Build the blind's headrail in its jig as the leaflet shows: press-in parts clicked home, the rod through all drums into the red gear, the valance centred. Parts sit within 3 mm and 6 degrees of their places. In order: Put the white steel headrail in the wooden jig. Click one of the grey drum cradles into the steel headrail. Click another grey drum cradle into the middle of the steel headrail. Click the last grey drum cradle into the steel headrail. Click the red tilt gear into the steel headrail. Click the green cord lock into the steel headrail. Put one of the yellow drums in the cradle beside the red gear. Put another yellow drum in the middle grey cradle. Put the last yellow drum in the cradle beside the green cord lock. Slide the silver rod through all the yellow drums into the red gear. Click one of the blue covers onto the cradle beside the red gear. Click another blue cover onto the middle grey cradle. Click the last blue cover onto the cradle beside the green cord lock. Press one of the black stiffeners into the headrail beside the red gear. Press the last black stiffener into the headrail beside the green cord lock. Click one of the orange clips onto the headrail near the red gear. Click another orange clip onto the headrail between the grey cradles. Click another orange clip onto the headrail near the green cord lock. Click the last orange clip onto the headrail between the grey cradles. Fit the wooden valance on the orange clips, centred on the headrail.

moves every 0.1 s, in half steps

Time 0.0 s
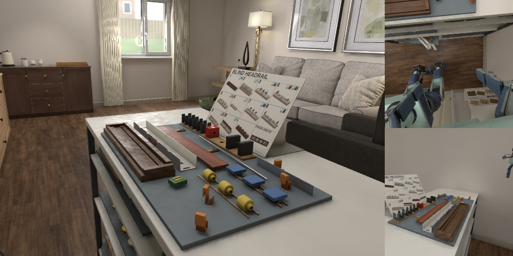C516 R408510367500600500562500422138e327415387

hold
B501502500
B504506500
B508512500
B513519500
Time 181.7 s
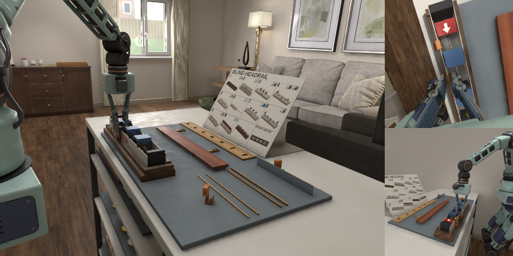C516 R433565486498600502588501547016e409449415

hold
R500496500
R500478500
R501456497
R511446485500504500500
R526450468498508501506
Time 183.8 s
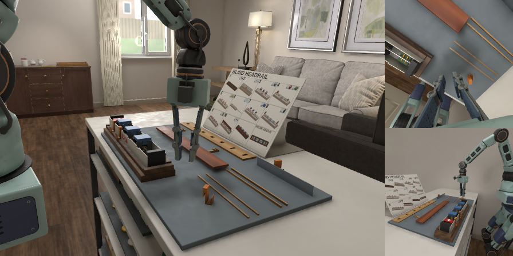C516 R494560412495599491598503479022e435433396

R566510417495522498500e543516504
R547522440497516497500
R528530467497508497500
R510522487497504499500
hold
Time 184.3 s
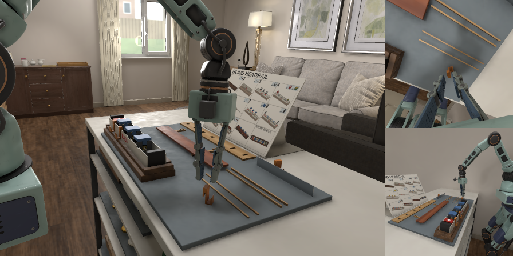C516 R505565398495599488594501467022e444438397

hold
hold
hold
R500518500
R500536500
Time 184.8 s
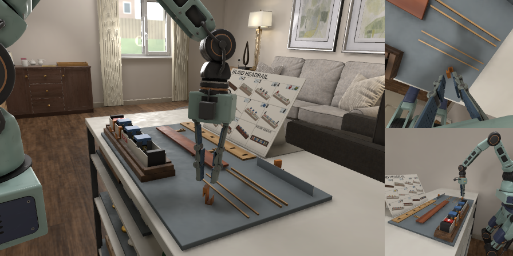C516 R505566398495599488594501467022e444438398

R500540500
R500532500499500498500
R498518501
R498506501500500500478
hold
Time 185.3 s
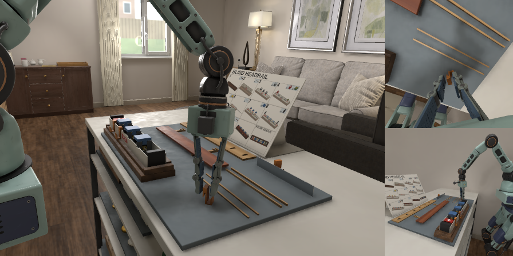C516 R505573399495599488594500467022e447442401

hold
R500498500
hold
hold
hold
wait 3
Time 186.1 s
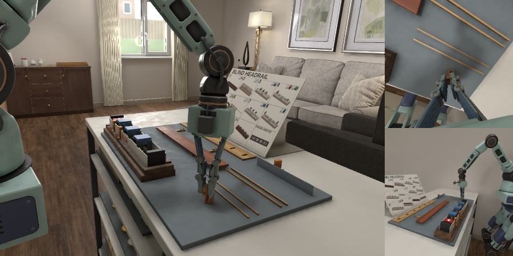C516 R505573399495599488594500467009e447442400

R500496500
R498474501500502500500
R493452505499508498500
R478444520500528496500
R464450534499548492500e437482504
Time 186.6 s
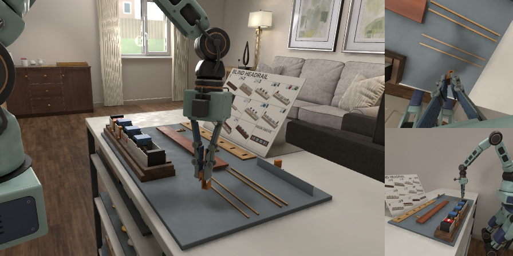C516 R502563401496599489588498453009e441437398

R456464542498558490500e433492515
R454476545499564492500e436498518
R453482543499566492500
R452484546501566491500
R452484546501566491500
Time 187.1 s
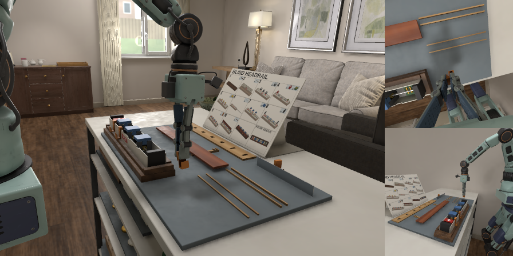C516 R488557413498599490544491411009e423436401

R452482546501566491500
R453482543503564490500e435508511
R453484543503564490500
R451484544503566492500
R452484546503566492500
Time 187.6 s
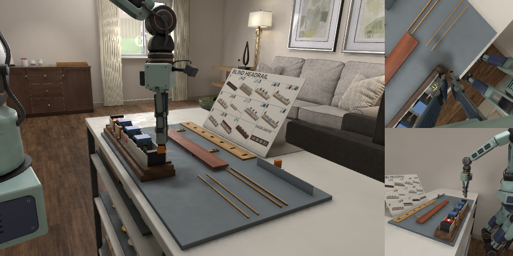C516 R475552425501600491483491402009e405438404

R454482545503566492500
R451482544503566492500e435528509
R451484544503566492500
R452484546503566492500
R452488546504566494500
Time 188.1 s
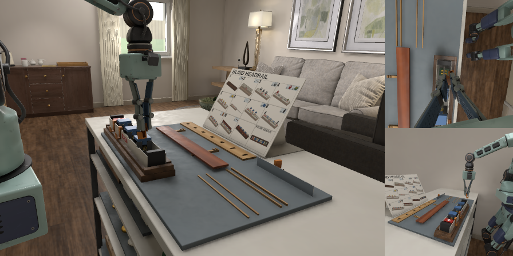C516 R461547437503600492428497431009e387445406

R456498542504560494500
R470524527503542497500
R486548512502522499500e486532519
R497554503502508499500e495528519
R501546502
